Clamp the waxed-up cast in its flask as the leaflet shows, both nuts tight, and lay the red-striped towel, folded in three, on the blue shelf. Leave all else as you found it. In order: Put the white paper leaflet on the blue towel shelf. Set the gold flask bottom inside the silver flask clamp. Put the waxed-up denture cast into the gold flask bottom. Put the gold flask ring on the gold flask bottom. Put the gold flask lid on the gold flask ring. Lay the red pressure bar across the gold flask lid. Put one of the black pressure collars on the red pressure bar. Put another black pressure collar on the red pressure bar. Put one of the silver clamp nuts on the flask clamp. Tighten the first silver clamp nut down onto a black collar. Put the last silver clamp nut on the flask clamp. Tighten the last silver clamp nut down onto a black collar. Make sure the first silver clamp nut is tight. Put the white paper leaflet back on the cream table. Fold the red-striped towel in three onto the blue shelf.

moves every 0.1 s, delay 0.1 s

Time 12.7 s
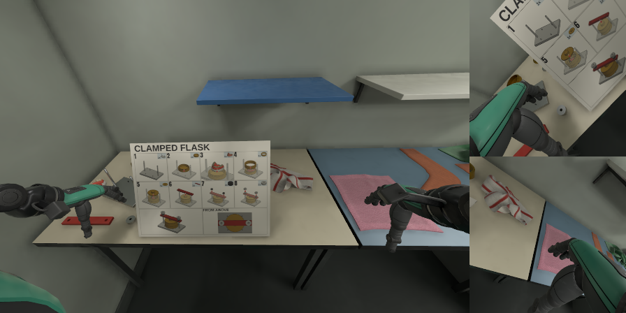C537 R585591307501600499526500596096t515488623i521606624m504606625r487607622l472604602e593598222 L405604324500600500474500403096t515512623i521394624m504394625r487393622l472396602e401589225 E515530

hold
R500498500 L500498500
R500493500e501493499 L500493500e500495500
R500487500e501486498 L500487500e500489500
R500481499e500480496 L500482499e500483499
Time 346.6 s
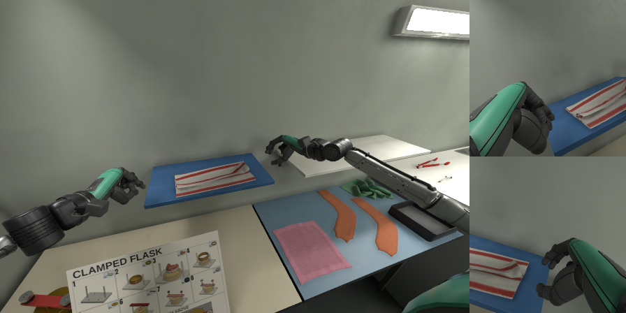C528 R536573389449581529481457588033t515523624i524571626m506571625r490540566l479539560e614562284 L435578351531572562513561422000t521456581i517452625m506457575r490460566l477462559e379556227 E483528

R456495514487513481500 L534500529498505517500e513495546
R454501515486513480500 L536500531498506518500e517491549
R456508514487512481500 L536500531498506518500e521490548
R464515511490510485500 L537501530498506518500e525491546
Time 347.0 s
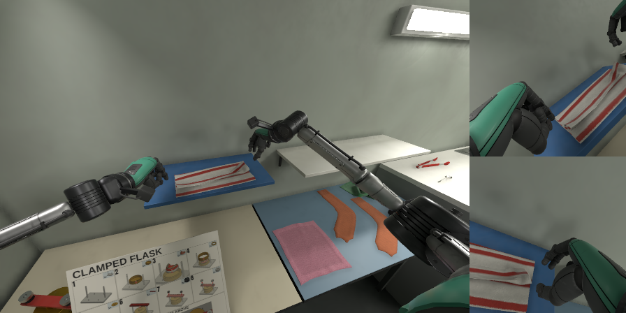C528 R520573394477596518489479597034t515523624i524571626m506571625r490540566l479539560e593566304 L449578363517580558492559420000t521456581i517452625m506457575r490460566l477462559e384555246 E483528

R474520507493507490500 L538500530499505519500e529486546
R487522504497503495500 L538499529499505518500
R495522503499501498500 L537499528499505517500
R499521502 L530499522499505514500
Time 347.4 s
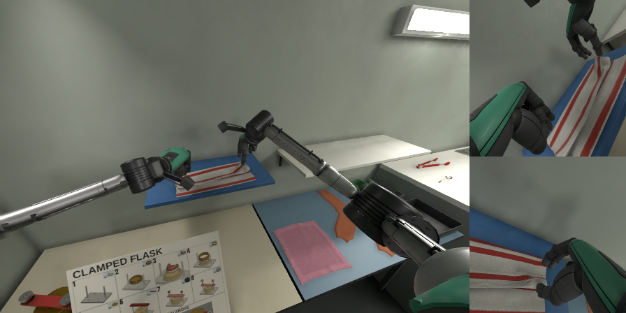C529 R511581397491599511496489599034t515523624i524571626m506571625r490540566l479539560e576564313 L463579376499584555470552420000t521456581i517452625m506457575r490460566l477462559e397549265 E483528

R499517502 L521500516499503510500
R499510501 L509501508500501505500
hold
hold
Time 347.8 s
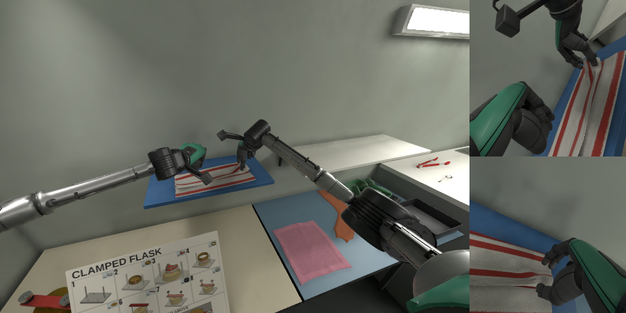C529 R510587398491599510496489599034t515523624i524571626m506571625r490540566l479539560e575567312 L470579381490583554461547421000t521456581i517452625m506457575r490460566l477462559e406545274 E483528

hold
hold
R501500500 L501499500
L502499500
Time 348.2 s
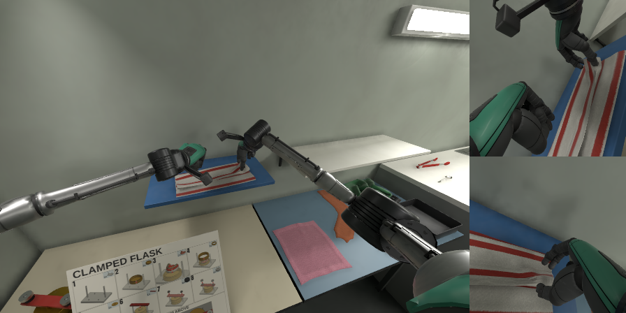C528 R511587398491599511496489599034t515523624i524571626m506571625r490540566l479539560e575567312 L470579381491583555461547421000t521456581i517452625m506457575r490460566l477462559e406546274 E483528

R500500499
L501499500
hold
hold
Rt500505500i500494499m500496500
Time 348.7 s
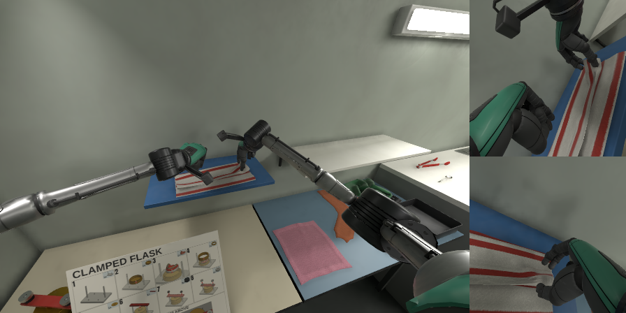C528 R511587398491599511496489599034t515523624i524571626m506571625r490540566l479539560e575567312 L471578381491583555461548421000t521456581i517452625m506457575r490460566l477462559e406546274 E483528

Ri500494499
Ri500495500m500496500
Rt500504500i500497500m500496500
Rt500503500i500497500m500496500
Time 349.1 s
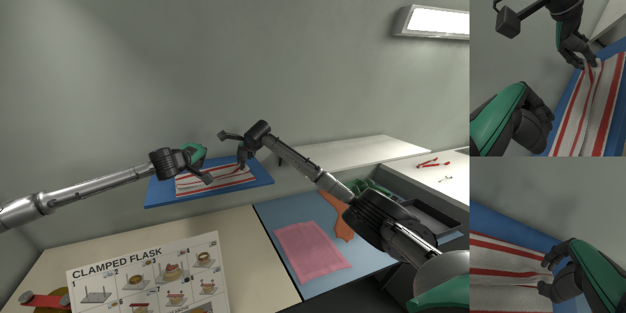C528 R511587398491599511496489599024t515527624i524565625m506567625r490540566l479539560e575567312 L471578381491583555461548421000t521456581i517452625m506457575r490460566l477462559e406546274 E483528

Rt500503500i500496500m500496500
Rt500503500i500496500m500496500
Rt500504500i500496500m500496500
Ri500496500m500496500
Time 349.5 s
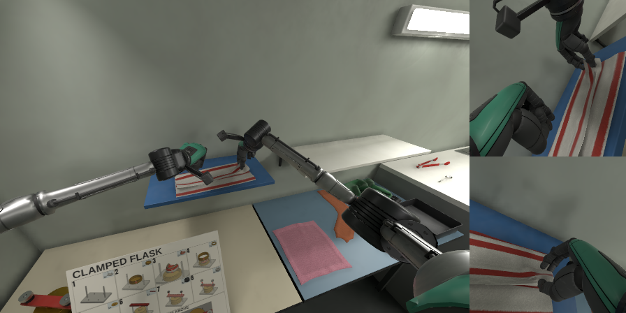C528 R511587398491599511496489599016t515531624i524561625m506562625r490540566l479539560e575567312 L471578381491583555461548421000t521456581i517452625m506457575r490460566l477462559e406546274 E483528

Rt500504500i500496500m500496500
Rt500504500i500496500m500496500
Rt500504500i500495500m500496500
Rt500504500i500495500m500496500
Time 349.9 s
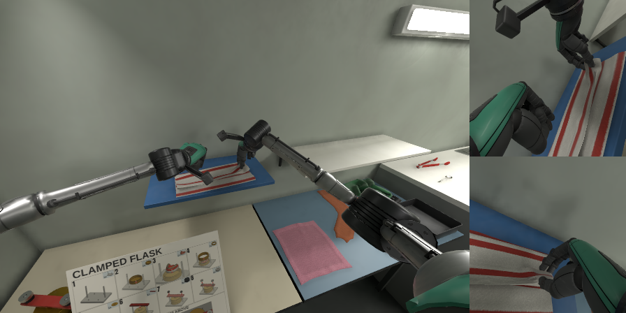C528 R511587398491599511496489599006t515536624i524556625m506557625r490540566l479539560e575567312 L471578381491583555461548421000t521456581i517452625m506457575r490460566l477462559e406546274 E483528

Rt500504500i499495500m500496500
Rt500504500i499495500m500496500
Rt500504500i500495499m500495500
Rt500505500i500495499m500495500
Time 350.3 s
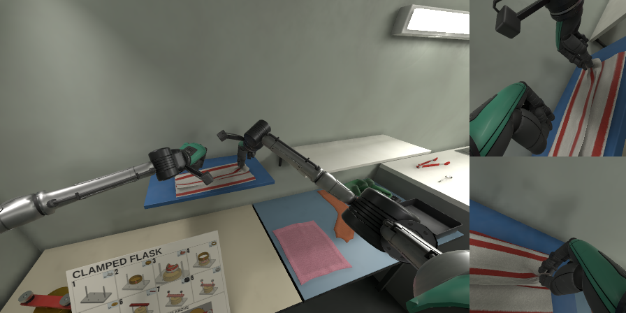C528 R511587398491599511496489599000t515539625i524551626m506553625r490540566l479539560e575567312 L471578381491583555461548421000t521456581i517452625m506457575r490460566l477462559e406546274 E483528

Rt500507500m500495500
Rt500506499i499497499m500497499
Rt501511496i498495498m499494497r500500499l500500499
Rt502520492i496491496m499490494r500500497l500500497
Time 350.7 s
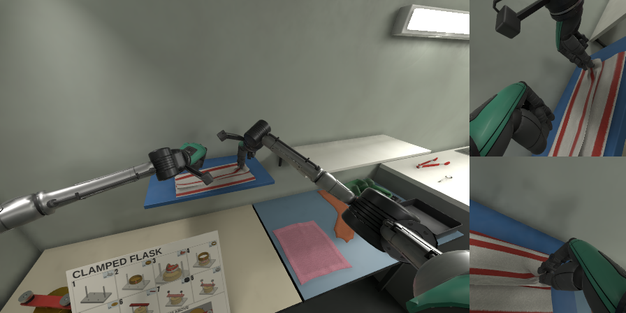C528 R511587398491599511496489599000t515540626i525550626m507551627r490540566l479539560e575567312 L471578381491583555461548421000t521456581i517452625m506457575r490460566l477462559e406546274 E483528

Rt502525490i496488495m499488493l501500497
Rr500500497
Rr500500497l501501497
hold
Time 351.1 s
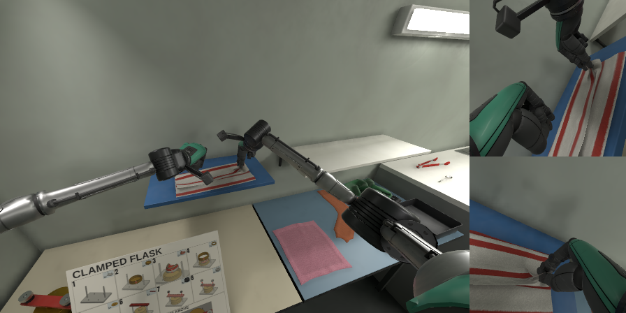C528 R511587398491599511496489599000t517541625i526549625m509550626r490540563l479539557e575567312 L471578381491583555461548421000t521456581i517452625m506457575r490460566l477462559e406546274 E483528

Rr500500497
Ri494490496r500500497l500500498
Rl500500498
Rr500501497l500500498
Rm497489494l500501498
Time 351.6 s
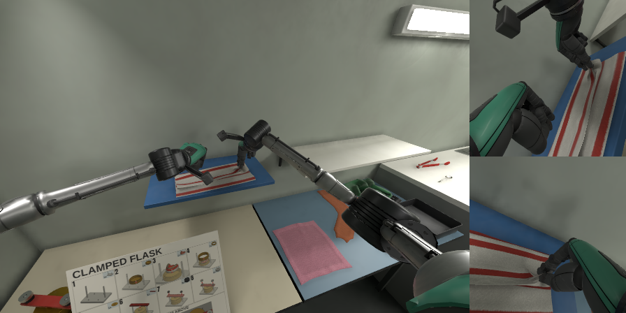C528 R511587398491599511496489599000t516541625i525548625m508550626r490540559l479540553e575567312 L471578381491583555461548421000t521456581i517452625m506457575r490460566l477462559e406546274 E483528

R499499499
Rr499501499
Rl500501499
Rr500501499
R501499500501499501500r500501499
R505499496505496506500
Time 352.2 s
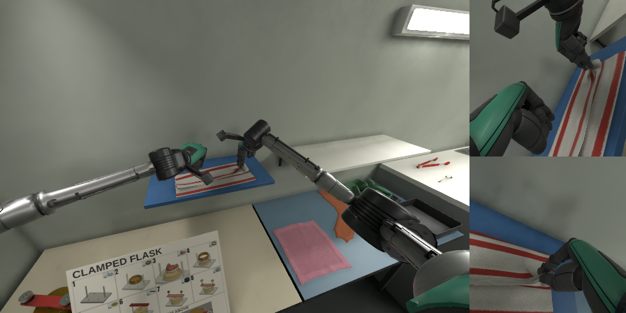C528 R510587397491599511496489599000t516541625i525548625m508550626r490542556l478542551e575567312 L471578381491583555461548421000t521456581i517452625m506457575r490460566l477462559e406546274 E483528

R509499492509491512500
R513499489512488517500r500501500
R515498487513486519500m497489494
R514499487514486520500
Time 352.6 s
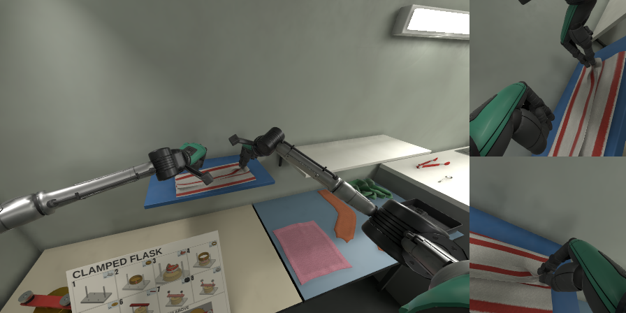C529 R513587395475595520487477596000t516541625i525548625m508550626r490543556l478542551e587571305 L471579381491583555461548421000t521456581i517452625m506457575r490460566l477462559e406546274 E483528

R512501489514486520500
R509505490513486519500
R507507491513486518500e527484483
R505507493510488515500e520479492
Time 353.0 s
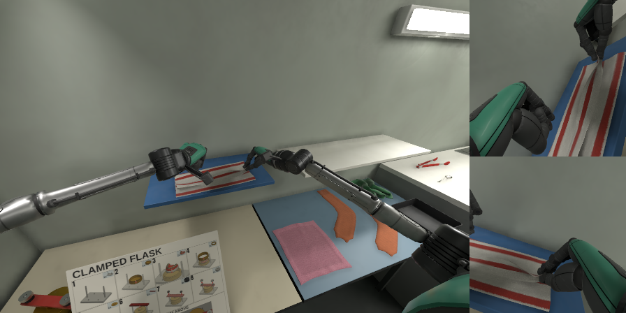C528 R516587390446579529478453586000t516540625i525548625m508550626r490543556l478542551e602573292 L471578382491583555461548421000t521456581i517452625m506457575r490460566l477462559e406546274 E483528

R506504497507494510500e511485497
R503503500505497507500e501503497
R502503499504496506500e494522491
R501503497504495507500e488533488
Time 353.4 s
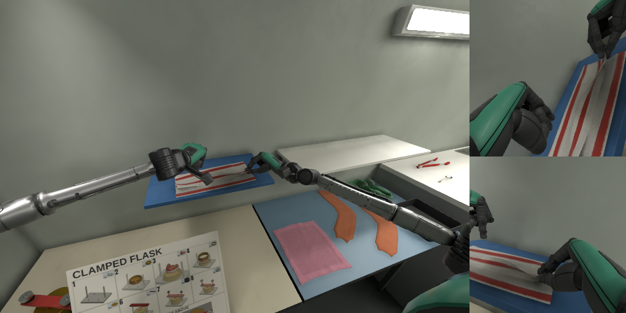C528 R518589389431565530477440576000t515540625i525548625m508549626r490543556l478542551e607568289 L471579381491583555461548421000t521456581i517452625m506457575r490460566l477462559e406546274 E483528

R502503497505495507500
R504504497506494508500
R505506496508492511500
R505506495508493511500
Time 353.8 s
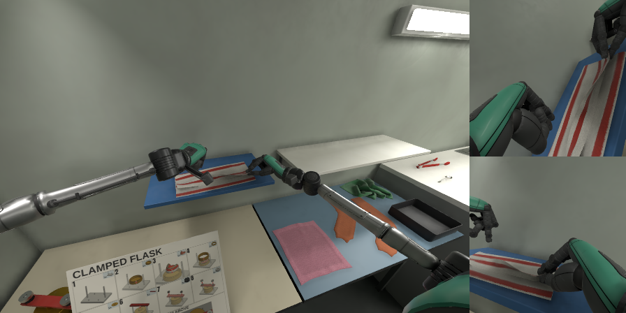C528 R519590388422556529478433570000t515540625i525548625m508549626r490543556l478542551e600583284 L471579381491583555461548421000t521456581i517452625m506457575r490460566l477462559e406546274 E483528

R502504497505496506500
hold
hold
hold
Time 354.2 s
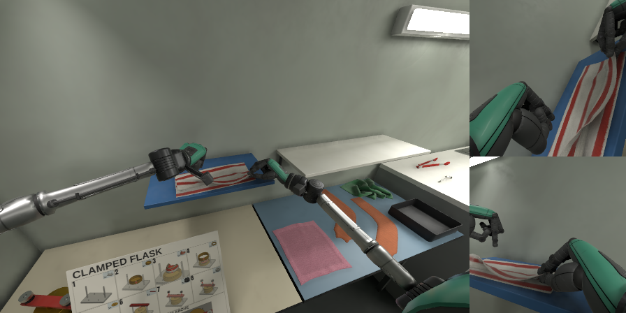C528 R520591386415546527480426564000t515540625i525548625m508549626r490543556l478542551e592592281 L471579381491583555461548421000t521456581i517452625m506457575r490460566l477462559e406546274 E483528

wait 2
R500498500
R501497499t501518493i497495498m498494496r500499501l500499501
R501497499t500503497i500506500m499504498r500498504l501498505
R502497499t500492499i500510500m500512500r500498508
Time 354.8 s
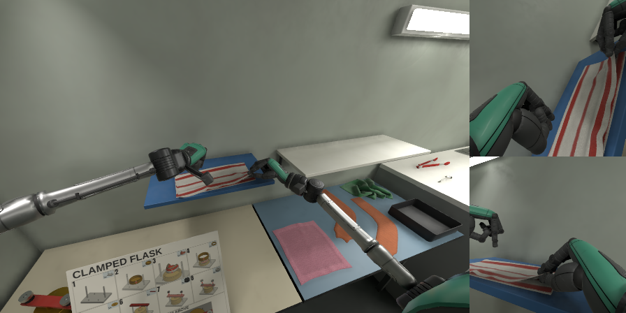C528 R520590386415546527480426564000t515540625i524548625m508549626r490543556l478542551e592592281 L471579381491583555461548421000t521456581i517452625m506457575r490460566l477462559e406546274 E483528

R507496499t500489499i500515500m499514500r500499505l501498507
R513497499t500487500i499514500m498513501
R516497500t500494500i499507500m499505500r500500502
R518497500e508495498
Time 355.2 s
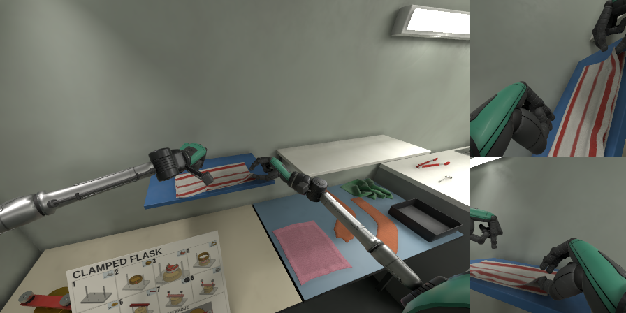C528 R523589386415546527480426564016t515532624i524562625m507563625r490541563l479539558e594592280 L471579381491583555461548421000t521456581i517452625m506457575r490460566l477462559e406546274 E483528

R523493500t500501500i500499500m500498500r500500502e511493497
R528491500i500499500r500500502e512493497
R527491500m500499500e510493497
R522492500r500499501e508494498
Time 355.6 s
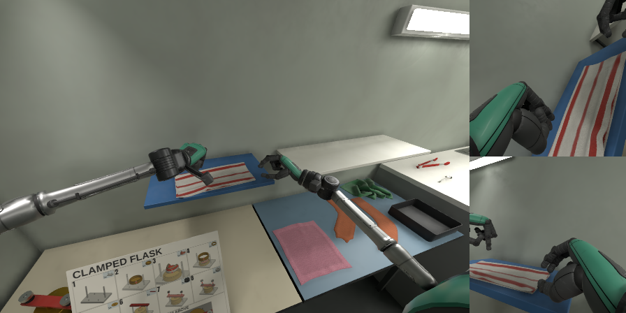C528 R532587386415546527480426564019t515530624i523564625m506564625r490541565l479539559e598589279 L471579381491583555461548421000t521456581i517452625m506457575r490460566l477462559e406546274 E483528

R512494500e505496499
Re502499500
R500500500
hold
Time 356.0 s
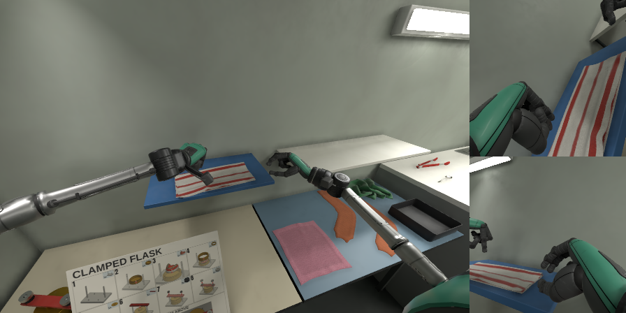C528 R538585386415546527480426564018t515530624i523564625m506563625r490540566l479539559e600587278 L471579381491583555461547421000t521456581i517452625m506457575r490460566l477462559e406546274 E483528

R501499499t500496500i500504500m500504500 L499499499
R506496496t500491500i500509500m500510500 L494496493
R513493492t500486500i500514500m500515500 L488492487
R518491488t500483500i500517500m500517500 L479486478
R520490487t500482500i500518500m500517500 L473483471e471489474
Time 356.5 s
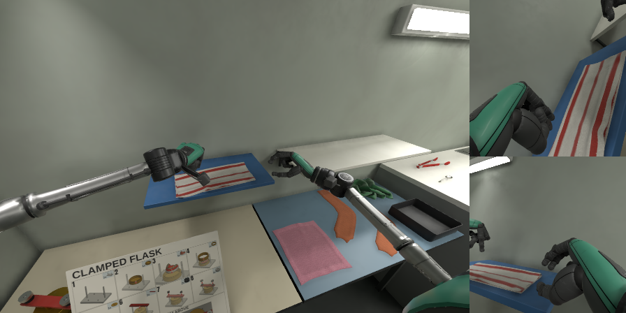C529 R541583384415546527480426564035t515522624i523572625m506572625r490540566l479539559e602587276 L468577379491583555461548421000t521456581i517452625m506457575r490460566l477462559e403545272 E483528

R521489486t500481500i500518500m500517500 L469483466e469487469
R521489486t500481500i500517500m500518500 L469485465
R521492487t500482499i500515499m500518500 L470490463
R522489488i500510499 L471491462
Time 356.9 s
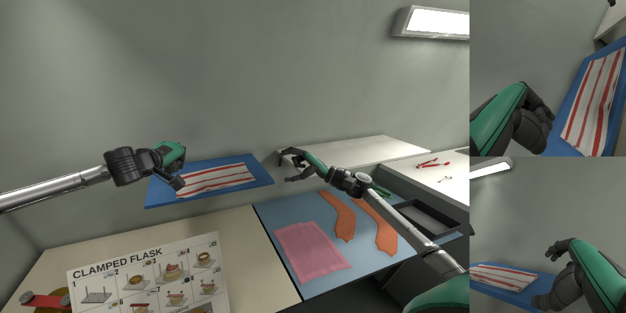C528 R549579379416546527480426564080t515499624i524595626m506594625r490540566l479539559e607584271 L456571366491583555461548421000t521456581i517452625m506457575r490460566l477462559e391541260 E483528

R522490487i500506499e504500487 L472495460
R521490487 L473497460
R519491488 L473498460
R516493491 L474499461
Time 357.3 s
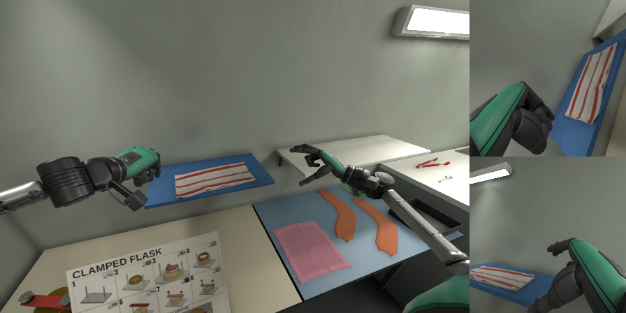C528 R558575374415546527480426564096t515488623i524606624m506606625r490540566l479539559e610584265 L445568349491583555461548421000t521456581i517452625m506457575r490460566l477462559e381540241 E483528

R509495495 L479499469
R503498498 L486499479
L493500490
hold
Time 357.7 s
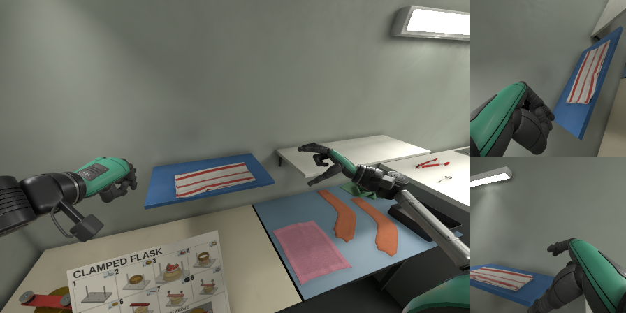C528 R563573371415546527480426564096t515488623i524606624m506606625r490540566l479539559e611583263 L436567336491583555461548421000t521456581i517452625m506457575r490460566l477462559e376540225 E483528

hold
hold
hold
hold
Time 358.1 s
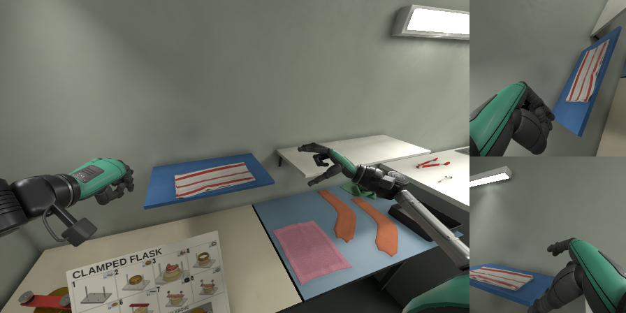C529 R563573371415546527480426564096t515488623i524606624m506606625r490540566l479539559e611583262 L435567335491583555461548421000t521456581i517452625m506457575r490460566l477462559e376540224 E483528

L499500499
L498500499
hold
hold
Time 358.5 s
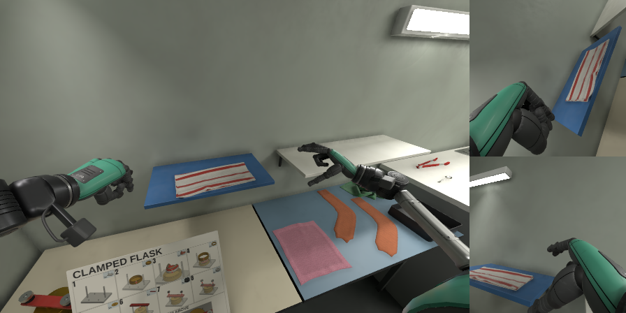C528 R563573371415546527480426564096t515488623i524606624m506606625r490540566l479539559e611583263 L435567335491583555461548421000t521456581i517452625m506457575r490460566l477462559e376540223 E483528

hold
Lt500500502i500497501
Lt499502517i499483503m499499511r500501505l500500501
Lt497519538i500467504m498486534r500499524l501503514
Lt496542541i502456501m498463547r498473550l499489539
Lt496552525i504460497m499442537r497445550l495456547
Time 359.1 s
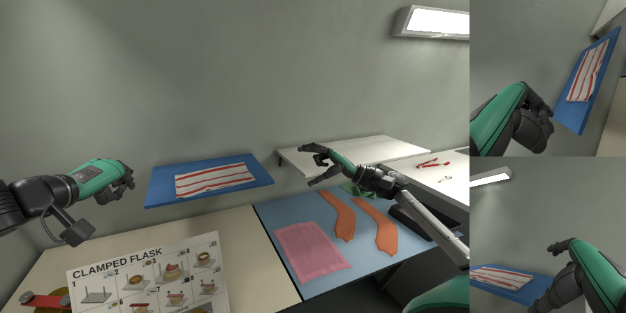C528 R563573371415546527480426564096t515488623i524606624m506606625r490540566l479539559e611583263 L435567335491583554461548421000t520458598i516438628m505456588r490461574l478463563e376540223 E483528

Lt498538507i504474496m500457518r497436529l493437529
L500500500t499519498i503485496m500474502r500463507l496446504
Lt499508498m500488499r501482498l500477495
Lr501493498l501492496
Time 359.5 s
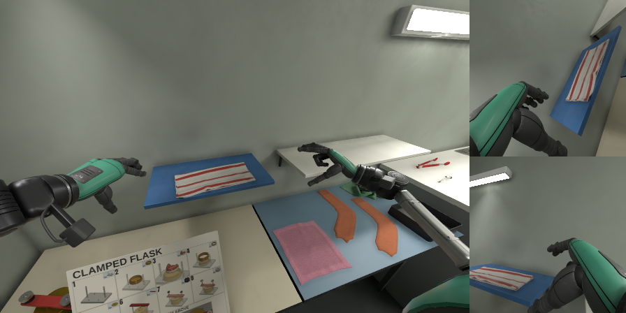C528 R563573371415546527480426564096t515488623i524606624m506606625r490540566l479539559e611583263 L435567335491583554461548421093t516509624i521400626m504402626r487400623l472406607e376540223 E483528

Ll500497499
hold
hold
Ll500498499
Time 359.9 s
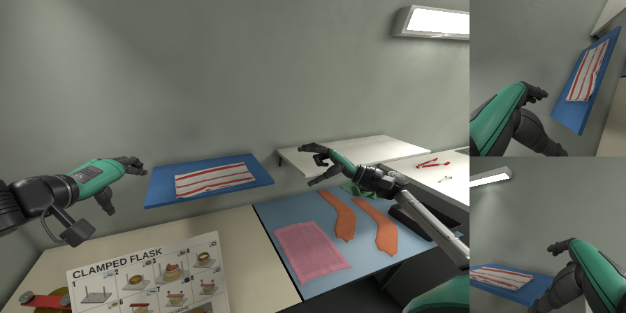C528 R563573371415546527480426564096t515488623i524606624m506606625r490540566l479539559e611583263 L435568335491583554461548421096t515512623i521397625m504394625r488394621l472398603e376540223 E483528

hold
hold
hold
Li500497499
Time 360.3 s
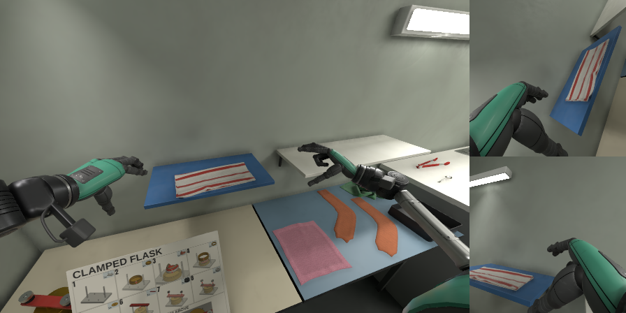C528 R563573371415546527480426564096t515488623i524606624m506606625r490540566l479539559e611583263 L435568335491583554461548421096t515513623i521397625m504394625r488394621l472396602e376540223 E483528

hold
hold
hold
